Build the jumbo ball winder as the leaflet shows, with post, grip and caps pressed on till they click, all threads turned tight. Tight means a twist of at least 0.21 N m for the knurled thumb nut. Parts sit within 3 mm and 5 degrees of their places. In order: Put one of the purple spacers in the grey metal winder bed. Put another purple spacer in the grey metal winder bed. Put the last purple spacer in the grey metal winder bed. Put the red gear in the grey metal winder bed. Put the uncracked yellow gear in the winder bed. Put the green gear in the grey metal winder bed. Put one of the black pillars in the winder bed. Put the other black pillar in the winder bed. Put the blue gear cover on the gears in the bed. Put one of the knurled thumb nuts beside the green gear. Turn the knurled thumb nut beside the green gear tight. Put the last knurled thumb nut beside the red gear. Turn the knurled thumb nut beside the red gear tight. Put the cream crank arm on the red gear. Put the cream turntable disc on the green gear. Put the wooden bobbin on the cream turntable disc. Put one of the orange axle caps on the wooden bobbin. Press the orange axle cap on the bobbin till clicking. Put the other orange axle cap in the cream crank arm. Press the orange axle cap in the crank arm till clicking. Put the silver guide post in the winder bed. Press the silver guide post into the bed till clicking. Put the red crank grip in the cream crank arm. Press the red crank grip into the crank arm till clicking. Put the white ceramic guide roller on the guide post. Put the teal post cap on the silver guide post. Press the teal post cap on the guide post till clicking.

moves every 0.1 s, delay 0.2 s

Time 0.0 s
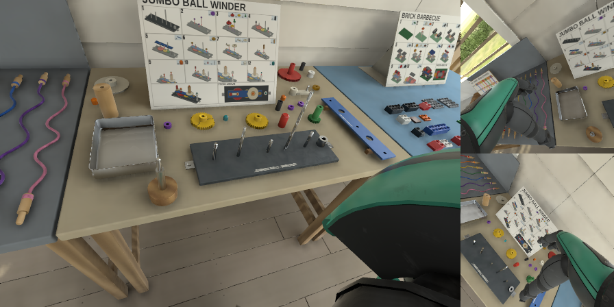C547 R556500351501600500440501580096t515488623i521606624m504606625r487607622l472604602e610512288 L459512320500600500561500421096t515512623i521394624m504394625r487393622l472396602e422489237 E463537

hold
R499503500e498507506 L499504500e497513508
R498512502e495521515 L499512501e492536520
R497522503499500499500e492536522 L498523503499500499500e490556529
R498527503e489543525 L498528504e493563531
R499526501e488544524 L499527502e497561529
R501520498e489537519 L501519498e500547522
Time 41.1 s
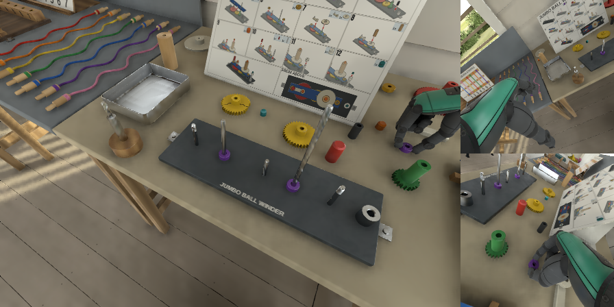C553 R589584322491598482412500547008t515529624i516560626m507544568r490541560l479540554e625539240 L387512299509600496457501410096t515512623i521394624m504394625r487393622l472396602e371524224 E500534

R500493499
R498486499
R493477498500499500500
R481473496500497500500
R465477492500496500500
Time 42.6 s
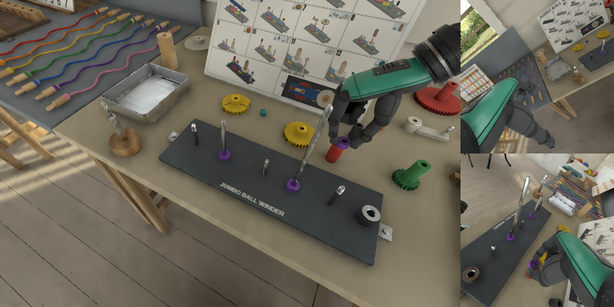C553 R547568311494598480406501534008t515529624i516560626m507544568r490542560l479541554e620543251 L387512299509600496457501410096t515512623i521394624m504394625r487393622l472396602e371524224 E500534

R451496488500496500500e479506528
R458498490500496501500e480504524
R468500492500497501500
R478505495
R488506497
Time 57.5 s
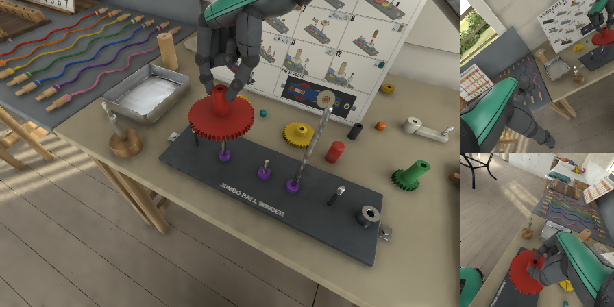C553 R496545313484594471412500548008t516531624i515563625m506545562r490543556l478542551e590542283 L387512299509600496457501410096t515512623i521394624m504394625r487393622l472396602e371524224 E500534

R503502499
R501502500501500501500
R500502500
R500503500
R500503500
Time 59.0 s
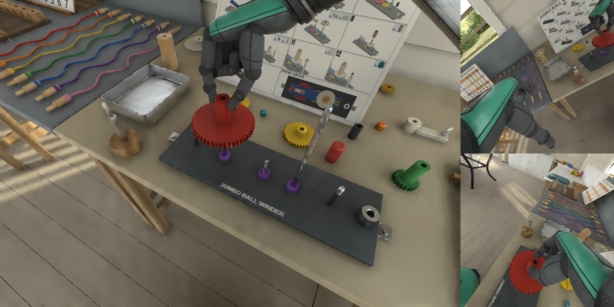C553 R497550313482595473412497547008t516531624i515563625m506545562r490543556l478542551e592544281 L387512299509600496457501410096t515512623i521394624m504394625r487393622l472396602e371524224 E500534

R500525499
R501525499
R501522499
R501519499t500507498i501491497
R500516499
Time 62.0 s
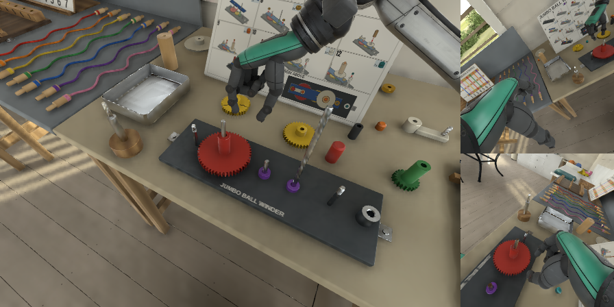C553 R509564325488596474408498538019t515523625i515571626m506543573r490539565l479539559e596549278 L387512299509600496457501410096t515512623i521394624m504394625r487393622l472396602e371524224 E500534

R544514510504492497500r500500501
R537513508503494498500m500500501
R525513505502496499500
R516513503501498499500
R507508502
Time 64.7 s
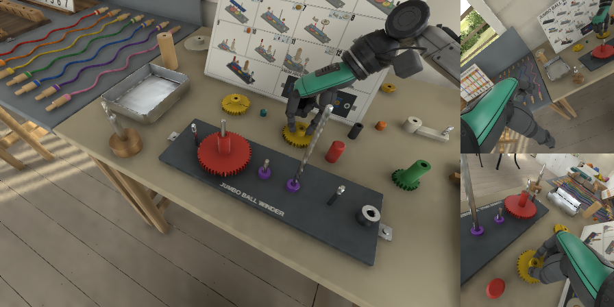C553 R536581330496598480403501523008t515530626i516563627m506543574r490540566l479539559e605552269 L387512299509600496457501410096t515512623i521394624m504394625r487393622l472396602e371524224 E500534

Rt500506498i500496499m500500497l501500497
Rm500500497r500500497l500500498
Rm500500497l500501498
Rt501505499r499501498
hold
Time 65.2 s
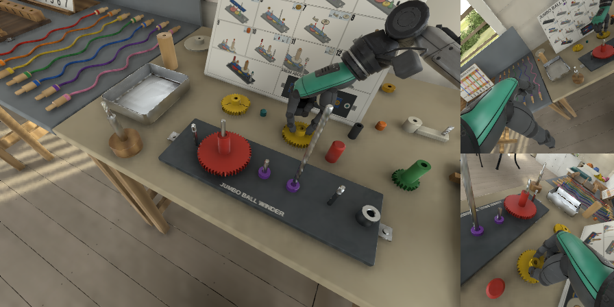C553 R536581330496598480403501523007t515531624i515563626m506543570r491540562l479539556e605553268 L387512299509600496457501410096t515512623i521394624m504394625r487393622l472396602e371524224 E500534

R500498500
R500497500
R500494500
R499491499501499500500
R496481495501497501500
R492471490500495501500
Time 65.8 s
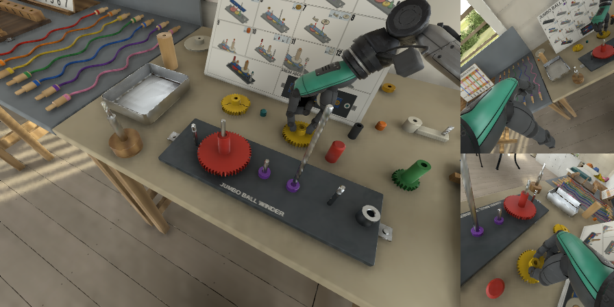C553 R536580330496598480403501523007t515531624i515563626m506543569r490540561l479540555e605552269 L387512299509600496457501410096t515512623i521394624m504394625r487393622l472396602e371524224 E500534

R482469479499493500500e498490505
R472474467499491500500e498493504
R466481459499489500500t501506498i501494498m500501499r500501499e497497504
R466486458499488501500t501507498i501493498m500501498l500500499e495501505
R469490463499490501500t501508498i501492498r500501498
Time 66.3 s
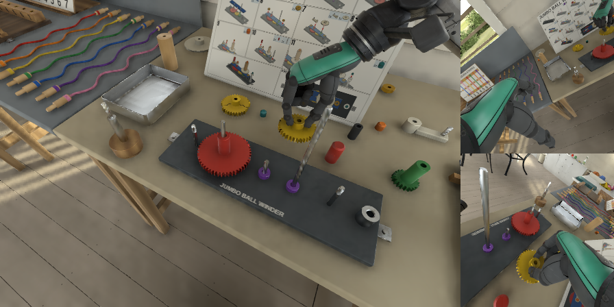C553 R530569322497598480401500513007t515531624i515563626m506543569r490540561l479540555e604549271 L387512299509600496457501410096t515512623i521394624m504394625r487393622l472396602e371524224 E500534

R473493468500492501500t501509498i501492498m500500498r500501498l500501498
R481499477500495501500t501510498i501491498m500500497r500501498
R488504485499497501500t501508498i501492498r500501498l500501498
R494504493t501507498i501493498
Rt501505499i501495498m500500501r500500501l501500500
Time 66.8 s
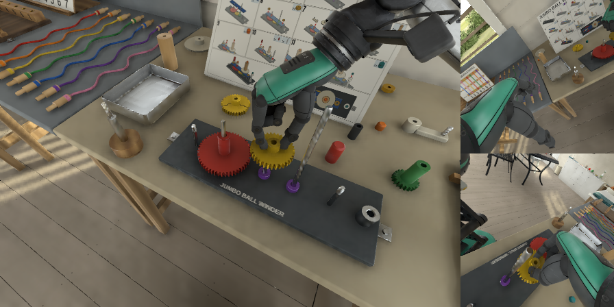C553 R516565305500598480400499498007t515532624i515563626m506544566r490542559l478541553e602550273 L387512299509600496457501410096t515512623i521394624m504394625r487393622l472396602e371524224 E500534

R500500500500500500500m500500502l501499502
Rm500500503r500499502
Ri500495499
hold
hold
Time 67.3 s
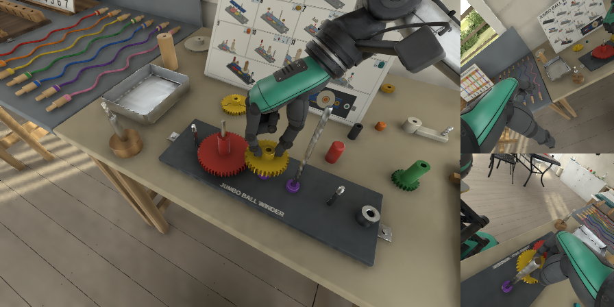C553 R514566303500598479400499497007t515531625i516563625m507544566r490542559l479541554e601551273 L387512299509600496457501410096t515512623i521394624m504394625r487393622l472396602e371524224 E500534

R501501500502500500500
R502503500503500499500
R502504500
R501504500501500500500
R500503500
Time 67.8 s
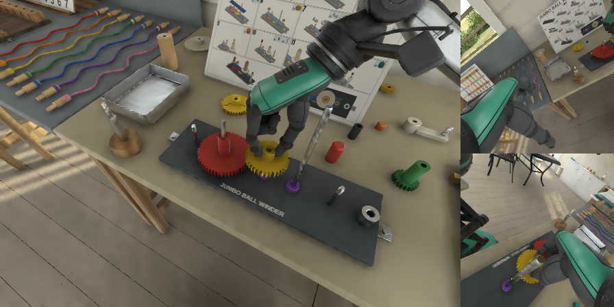C553 R515566303500598481400500497007t516532625i515563626m507544567r490541560l479540554e602551272 L387512299509600496457501410096t515512623i521394624m504394625r487393622l472396602e371524224 E500534

R500503500
R500503499
R500503499
hold
hold
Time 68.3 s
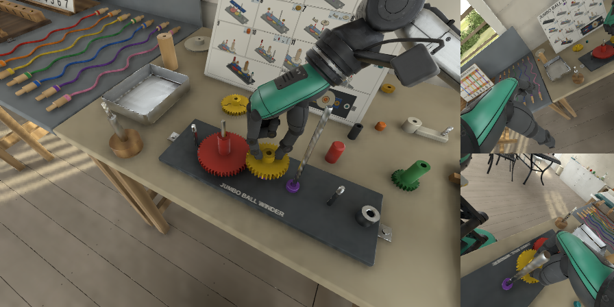C553 R515568303500598482400500497007t516532625i515563626m507544567r490541560l479540554e602552271 L387512299509600496457501410096t515512623i521394624m504394625r487393622l472396602e371524224 E500534

hold
R500505500501500499500
R500511499502500499500
R500515499
R500513499
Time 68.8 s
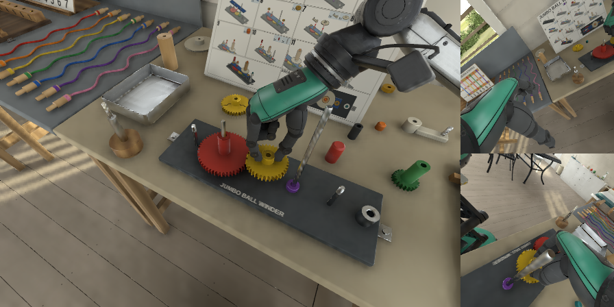C553 R515570303501598483400500497007t516532625i515563626m507544567r490541560l479540554e603552271 L387512299509600496457501410096t515512623i521394624m504394625r487393622l472396602e371524224 E500534

R500510500
R500507500
R500504500
hold
hold
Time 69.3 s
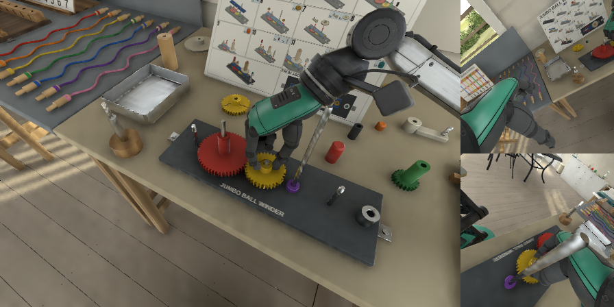C553 R515576303501599483400500497007t516532625i515563626m507544567r490541560l479540554e603554270 L387512299509600496457501410096t515512623i521394624m504394625r487393622l472396602e371524224 E500534

Rt500503499i501496499r500500501l500500501
Rt500501500i500498500r500500501l500500501
Rt500499500i500501500r500500499l500500499
Rt500499500r500500499l500500499
Rt500498500i500502500
Rt500497500i499503500
Rt500494500i500506500m500500501r500500501l501500501
Rt500492500m500499503r500500502l500500502
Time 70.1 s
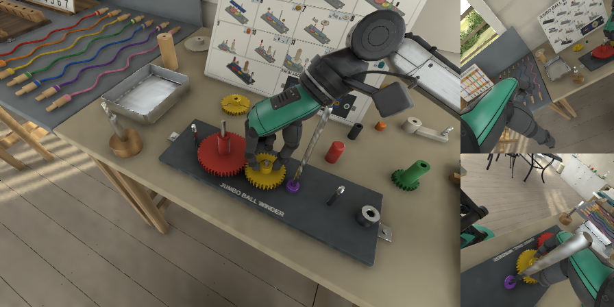C553 R515576303501599483400500497010t515530625i515565626m507544567r490541559l478540554e603554270 L387512299509600496457501410096t515512623i521394624m504394625r487393622l472396602e371524224 E500534

Ri500503500m500498504r500500503
Rt500495499m500499504r500501503
R500497500t500498499r500500502l500500502
R501484500499502500500t500501500m500500502r500500502
R504470500498504500500m500501502r500500502
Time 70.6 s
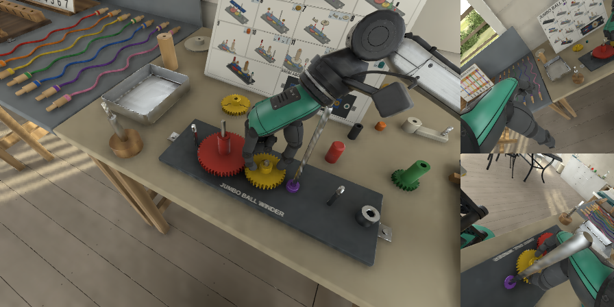C553 R515576303501599483400500497020t515521624i515570626m507543572r490542563l478540556e603554270 L387512299509600496457501410096t515512623i521394624m504394625r487393622l472396602e371524224 E500534

R516462500497508500500r500500502l500500502
R531464500497510500500i500501500r500499501e520481487
R546476501496511500500r500499501e529482474
R555490501496512501500l501499501
R559500501495512501500
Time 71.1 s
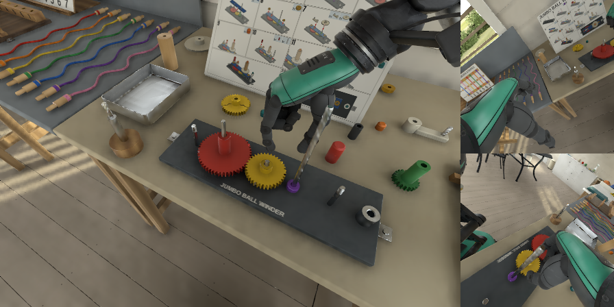C553 R523561303499598480400501508020t515523625i515571626m507544574r490541565l478540559e607549268 L387512299509600496457501410096t515512623i521394624m504394625r487393622l472396602e372524224 E500534

R559504500495512501500
R558505501495511501500
R559505501496512501500
R559505501496512501500
R558506500496511501500
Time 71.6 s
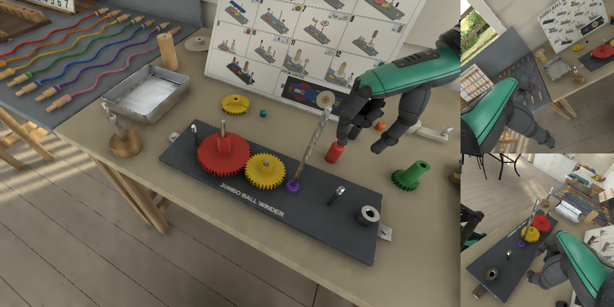C553 R552562304492596473404500528020t515523625i515571626m507544574r490540566l479539559e622542248 L387512299509600496457501410096t515512623i521394624m504394625r487393622l472396602e371524224 E500534

R552506500496510501500
R545507500497509500500
R532509500498506500500
R520511500499503500500
R509508500
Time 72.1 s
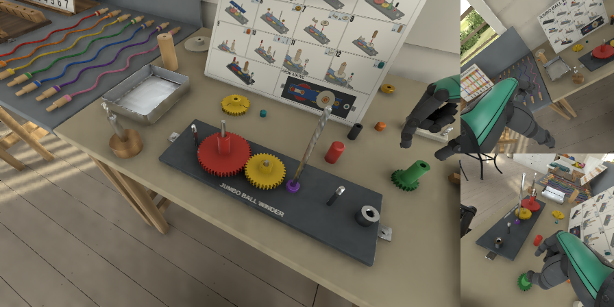C553 R577565304485594470411500545020t515523625i515571626m507544574r490540566l479539559e627532231 L387512299509600496457501410096t515512623i521394624m504394625r487393622l472396602e371524224 E500534

hold
hold
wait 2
R499506496
R498513493499500500500
R498515494
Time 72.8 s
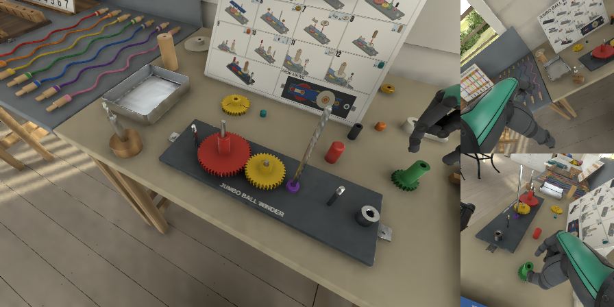C553 R580567304484594469412500547020t515523625i515571626m507544574r490540566l479539559e628530229 L387512299509600496457501410096t515512623i521394624m504394625r487393622l472396602e371524224 E500534

R499513498
R500510500
R500507500
R500503500
hold
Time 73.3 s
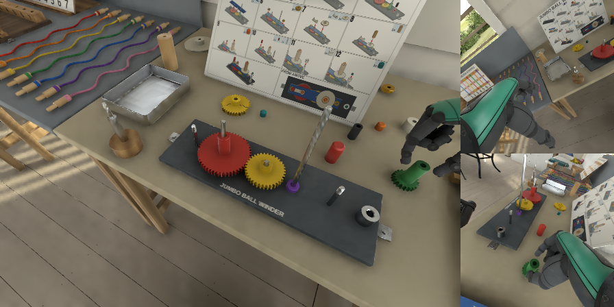C553 R580574302484594468412501547020t515523625i515571626m507544574r490540566l479539559e628529228 L387512299509600496457501410096t515512623i521394624m504394625r487393622l472396602e371524224 E500534

hold
Rt500505500i500493500
hold
Rt500505500i500493500
Rt500505500i501493500
Rt500505500i501493500
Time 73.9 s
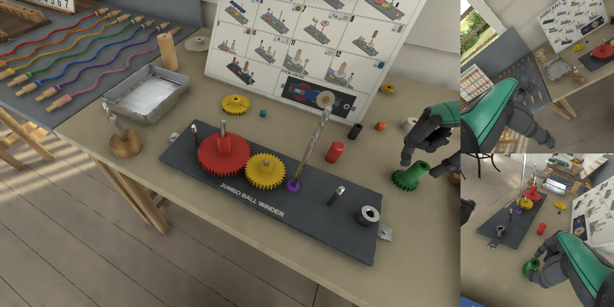C553 R580574303484594469412501547014t515526625i515566626m507544574r490540566l479539559e628530228 L387512299509600496457501410096t515512623i521394624m504394625r487393622l472396602e371524224 E500534

Rt499502500i500497500
Rt500504499i501494498
Rt500508498i501491497m500500497r500500497l500500497
hold
Rt501510497i501491497m500500497r500500497l501500497
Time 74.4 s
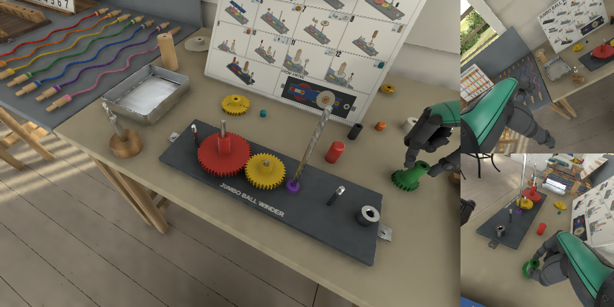C553 R580574303484594469412501547009t515528625i515562626m507544574r490540566l479539559e628530228 L387512299509600496457501410096t515512623i521394624m504394625r487393622l472396602e371524224 E500534

Rm500500497r500500497l501501498
Rt501509498m500500497l501501498
Rt501508498i501492498m500500497r500500497l500500498
Rt501506499i501494499m500500497r500501498l500501498
R500498499l500500499
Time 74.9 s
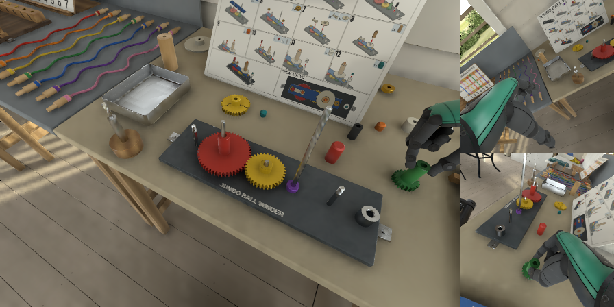C553 R580574303484594469412501547008t515529624i515561626m507544569r490540561l479540555e628530228 L387512299509600496457501410096t515512623i521394624m504394625r487393622l472396602e371524224 E500534

R500497499m499500500
R500495500r499500501l500500501
R499491500
R493483500500499500500
R485474499500498500500
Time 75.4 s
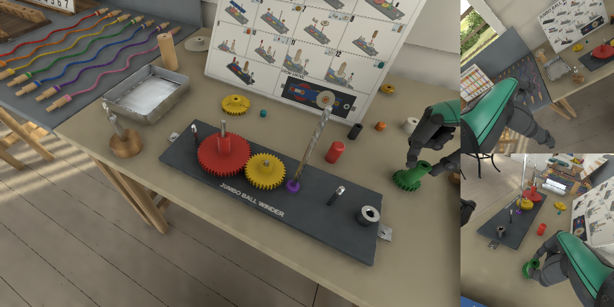C553 R580574302484594468412501547009t515529625i516561626m506544567r490541559l479540554e628529228 L387512299509600496457501410096t515512623i521394624m504394625r487393622l472396602e371524224 E500534

R476467498500497500500
R468463497500496500500
R464462497500495500500
R462462497500494500500e493513531
R462462497500494500500
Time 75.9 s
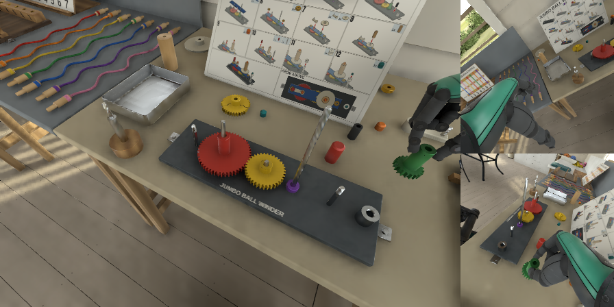C553 R571561302486594468410501543009t515529625i516561626m506544568r490541560l478541555e627532232 L387512299509600496457501410096t515512623i521394624m504394625r487393622l472396602e371524224 E500534

R462462497499495500500
R462462496499495500500
R462462496500495500500t502506499
R462462496500495500500
R462462497500495501500
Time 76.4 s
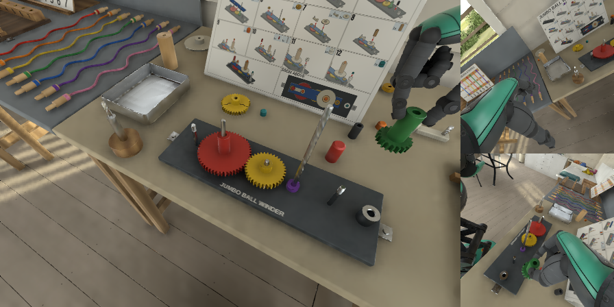C553 R553541300490594467406502535009t515529625i516561626m506544568r490541560l478541555e622537249 L387512299509600496457501410096t515512623i521394624m504394625r487393622l472396602e371524224 E500534

R462464497500494500500
R463467497500495500500e474484534
R466477496499496500500
R472489497500497501500
R483503498500498501500
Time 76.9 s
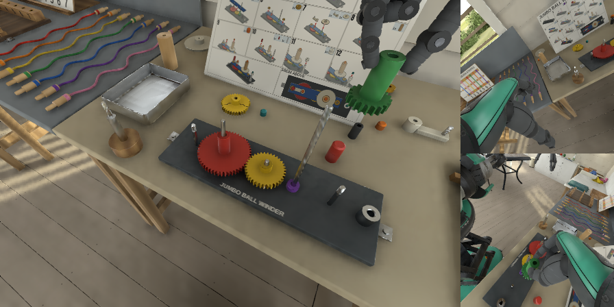C553 R534523298493594466404502526009t516529625i516561626m506544568r490541560l478541555e609533270 L387512299509600496457500410096t515512623i521394624m504394625r487393622l472396602e371524224 E500534

R493510499500499500500
R499509500
R501504500
hold
hold
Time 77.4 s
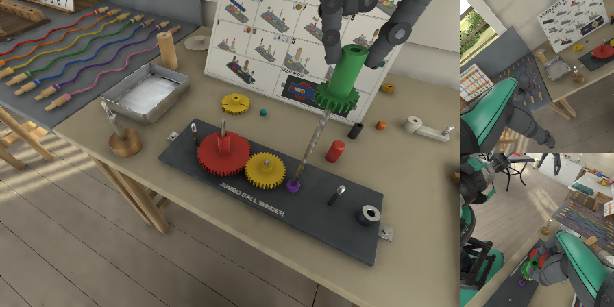C553 R526523297494594466403503523009t516529625i516561626m506544568r490541560l478541555e605533274 L387512299509600496457501410096t515512623i521394624m504394625r487393622l472396602e371524224 E500534

hold
R500502500501500502500
R500504501
R500505501501500502500
R500504501
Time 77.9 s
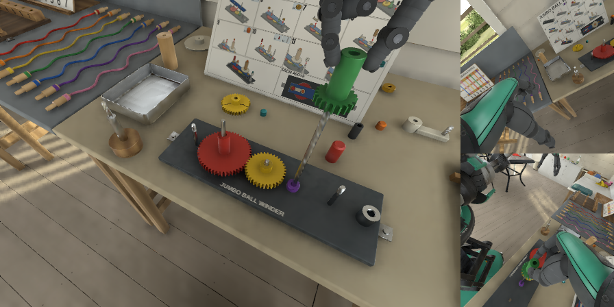C553 R526524297493594466403501523009t516529625i516561626m506544568r490541560l478541555e605533273 L387512299509600496457501410096t515512623i521394624m504394625r487393622l472396602e371524224 E500534

R500503500
R500503499
R500503499
R500503500
hold
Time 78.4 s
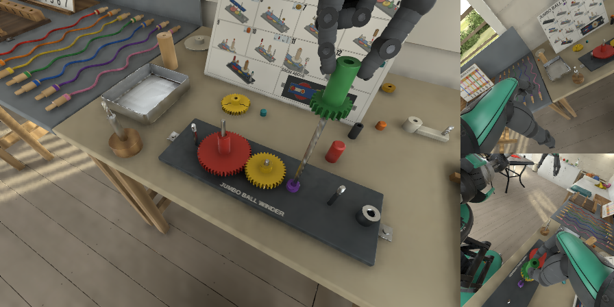C553 R526526297492594467403500523009t516529625i516561626m506544568r490541560l478541555e606535272 L387512299509600496457501410096t515512623i521394624m504394625r487393622l472396602e371524224 E500534

hold
hold
R500506499501500501500
R500514499501500502500
R501523500
R501529500
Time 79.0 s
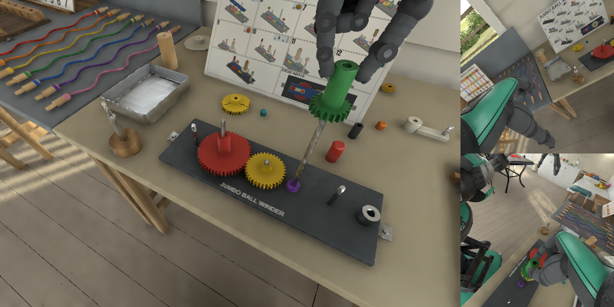C553 R526528297491594467403499523009t516529625i516561626m506544568r490541560l478541555e607536272 L387512299509600496457501410096t515512623i521394624m504394625r487393622l472396602e371524224 E500534

R500534500
R500536499
R500537500
R500537500e508510485
R500536500e508508486
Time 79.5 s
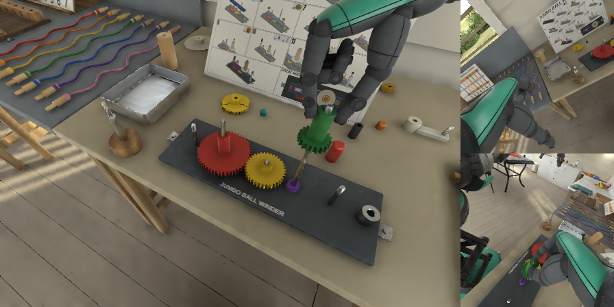C553 R526542297490594468403498523009t516528625i516561626m506544568r490541560l478541555e611543266 L387512299509600496457501410096t515512623i521394624m504394625r487393622l472396602e371524224 E500534

R500534499
R500531499
R500526500
R500521500
R500517499
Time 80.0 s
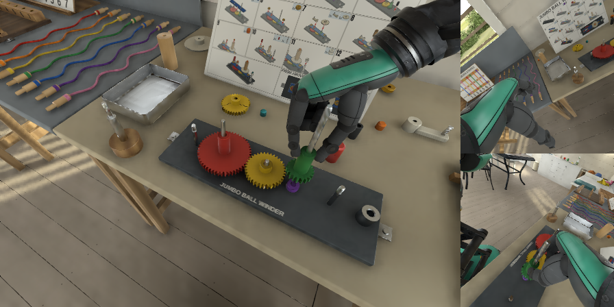C553 R526560297490594467403498523009t516529625i516561626m506544568r490541560l478541555e614548260 L387512299509600496457501410096t515512623i521394624m504394625r487393622l472396602e371524224 E500534

R500513500
R500509500
R500505500
hold
hold
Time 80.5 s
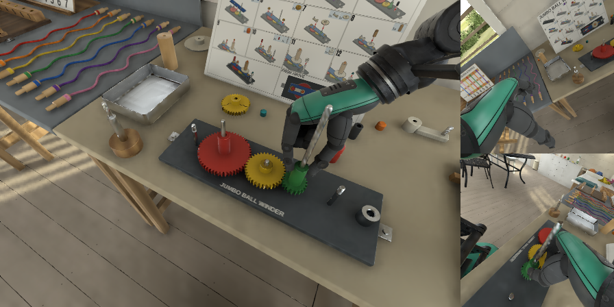C553 R526569297490594467403497523009t516529625i516561626m506544568r490541560l478541555e615550257 L387512299509600496457501410096t515512623i521394624m504394625r487393622l472396602e371524224 E500534

Rt500504499i500497499
Rt500499500i500499500
Ri500501500
Rt500498500i500502500
Rt500498500i500502500
Rt500497500i500503500
Rt500494500i500509500m500500502r500500502l500500502
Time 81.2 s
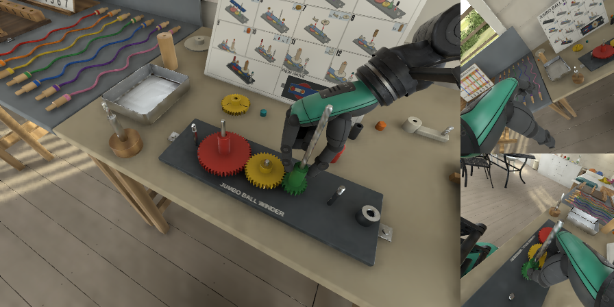C553 R526569297490594467403497523012t516527625i516562626m506544568r490541560l478541555e615550257 L387512299509600496457501410096t515512623i521394624m504394625r487393622l472396602e371524224 E500534

Rt499497499i499508499m500499504r500499503
Rt499499499i499505499r500499504
Rm500499503l500500502
R502498506500502500500t500501500m500500502r500500502
R505495518500507500500t500501500m500500502r500500502
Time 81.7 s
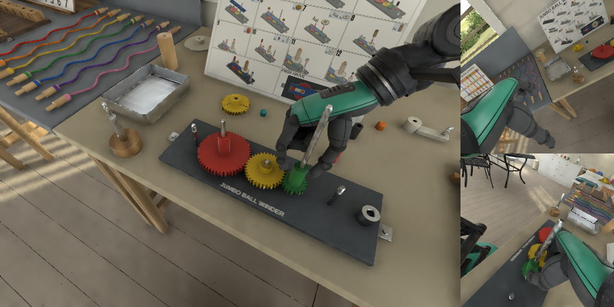C553 R526569297490594467403497523019t515523624i515570625m506543571r490540564l478541557e615550257 L387512299509600496457501410096t515512623i521394624m504394625r487393622l472396602e371524224 E500534

R508489526500512500500
R510484526500517500500l501499501
R515483521500519500500i500499500m500501501
R524488516500520500500
R530494513500520500500l500499501
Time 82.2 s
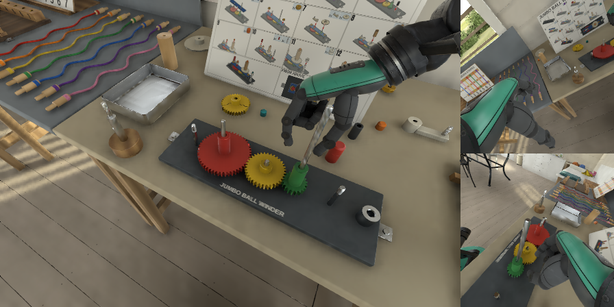C553 R529564307484594469408498540018t515524624i515571625m506543573r490540566l478540558e615549258 L387512299509600496457501410096t515512623i521394624m504394625r487393622l472396602e371524224 E500534

R533499512500520500500
R533500512500519500500
R533501512500519499500
R533501512500520499500
R533502511500520500500
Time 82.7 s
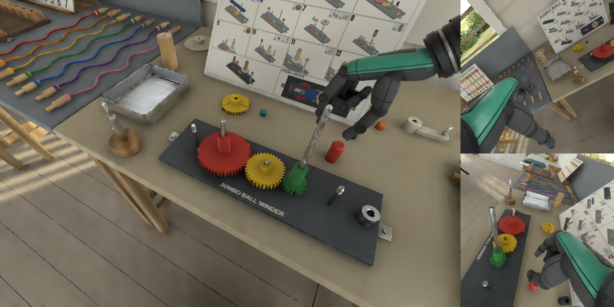C553 R542562313475594475425498566018t515524624i515570625m506544574r490540566l478539560e622543247 L387512299509600496457501410096t515512623i521394624m504394625r487393622l472396602e371524224 E500534

R533502511500520500500
R532502511500519500500
R532502511500519500500
R532502511500520499500
R533502511500520499500
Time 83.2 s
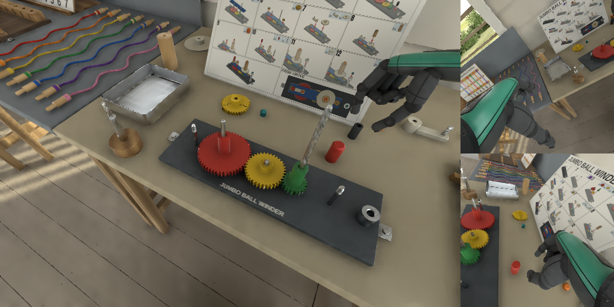C553 R559563321468594486455498589018t515524624i515570625m506544574r490540566l478539560e627535235 L387512299509600496457501410096t515512623i521394624m504394625r487393622l472396602e371524224 E500534

R532501511500520500500
R532501511500520500500
R532502511500520500500
R533502511500519500500
R532502511499519500500
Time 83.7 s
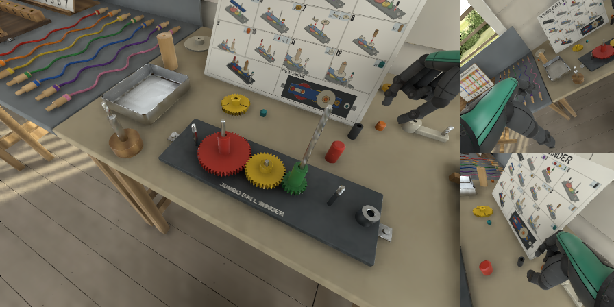C553 R575564327465594497488499599018t515524624i515570625m506544574r490540566l478539560e628528227 L387512299509600496457501410096t515512623i521394624m504394625r487393622l472396602e371524224 E500534

R532502511499520499500
R532502511500520499500
R531501511500520500500
R531501511500520500500
R531502511500520500500
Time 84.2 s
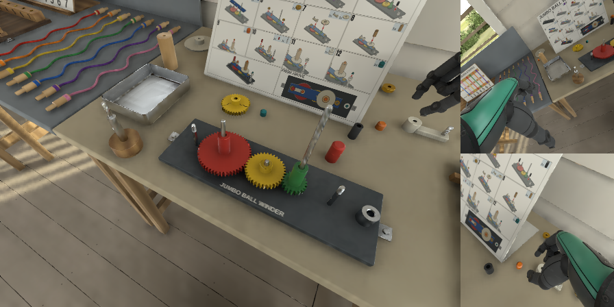C553 R591566334466594508522499598018t515524624i515570625m506544574r490540566l478539560e628525224 L387512299509600496457501410096t515512623i521394624m504394625r487393622l472396602e371524224 E500534

R532502511500519499500
R532502511500519499500
R531502512499520500500
R530502511499520500500
R530502512500520500500
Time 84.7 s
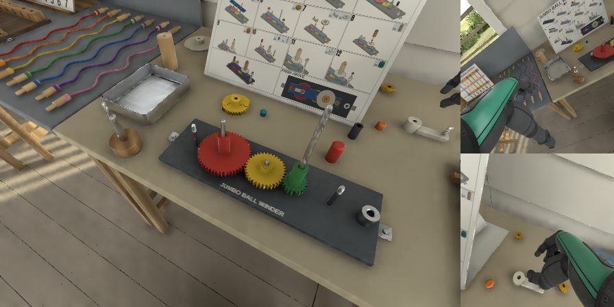C553 R608566340471594519554499584018t515524624i515570625m506544574r490540566l478539560e628527226 L387512299509600496457501410096t515512623i521394624m504394625r487393622l472396602e371524224 E500534

R531501511500519499500
R531501512500519500500e497513517
R531501512500520500500e496511519
R530502512500520499500
R530502511500520499500
